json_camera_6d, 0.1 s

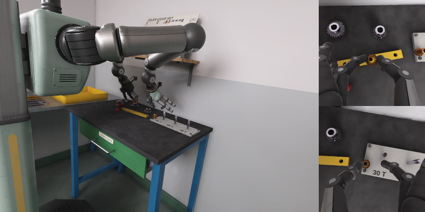R -10 4 1028, 20 66 72, 90 16 -40, 37, tips 0 -29 145, 23 103 129, 0 27 147, -23 102 129. L -170 -48 1130, 33 70 63, 69 27 -67, 15, tips 0 18 145, 23 -82 143, 0 -15 146, -23 -81 143. Base. Camera 1153, 11 -96 -25
{"right": {"position": [-0.010, 0.004, 1.028], "rotation": [0.378, -0.731, 0.568, 0.903, 0.156, -0.401], "gripper": 0.037, "thumb": [0.000, -0.029, 0.145], "index": [0.023, 0.103, 0.129], "middle": [0.000, 0.027, 0.147], "ring": [-0.023, 0.102, 0.129]}, "left": {"position": [-0.170, -0.048, 1.130], "rotation": [0.645, -0.655, 0.394, 0.688, 0.273, -0.672], "gripper": 0.015, "thumb": [0.000, 0.018, 0.145], "index": [0.023, -0.082, 0.143], "middle": [0.000, -0.015, 0.146], "ring": [-0.023, -0.081, 0.143]}, "base": [0.000, 0.000, 0.000]}

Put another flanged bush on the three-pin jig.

{"right": {"position": [-0.018, 0.008, 1.036], "rotation": [0.386, -0.733, 0.560, 0.896, 0.154, -0.417], "gripper": 0.038, "thumb": [0.000, -0.028, 0.145], "index": [0.023, 0.103, 0.129], "middle": [0.000, 0.027, 0.147], "ring": [-0.023, 0.103, 0.130]}, "left": {"position": [-0.170, -0.048, 1.130], "rotation": [0.645, -0.655, 0.394, 0.688, 0.273, -0.672], "gripper": 0.000, "thumb": [0.000, 0.012, 0.143], "index": [0.023, -0.082, 0.143], "middle": [0.000, -0.007, 0.143], "ring": [-0.023, -0.082, 0.143]}, "base": [0.000, 0.000, 0.000]}
